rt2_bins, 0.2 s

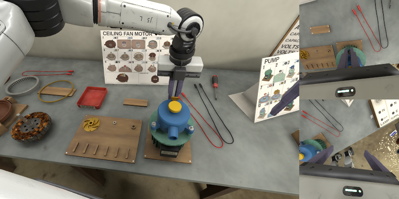R 380 -280 308, 0 0 -100, -50 -86 0, 128. L 508 25 182, 0 0 -100, 18 -98 0, 12. Base. Head 15 48. Camera 146 21 560, 65 17 -74, 26 -97 0

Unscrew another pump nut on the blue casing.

0 128 128 128 128 128 128 0 127 131 128 127 128 213 255 128 128 128 128 128
